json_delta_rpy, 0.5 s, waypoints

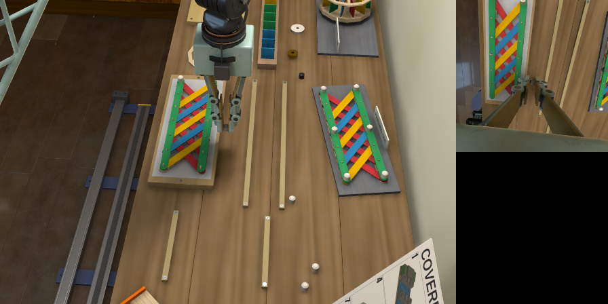R 462 642 95, 1 -1 -100, 100 -1 1, 12. Camera 554 -377 1079, -6 68 -73, 100 8 0

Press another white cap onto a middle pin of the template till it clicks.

{"arm": {"position": {"x": -48.7, "y": 57.6, "z": -19.2}, "rotation": {"roll": 0.7, "pitch": 0.5, "yaw": 0.1}, "grip": 0.00}}
